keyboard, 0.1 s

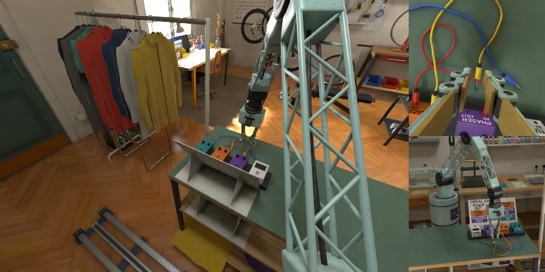R 253 696 796, 0 100 0, 87 0 -50, 25. Base. Camera 777, 0 62 78, 100 0 0

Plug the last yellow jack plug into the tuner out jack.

> d4 f1 s2
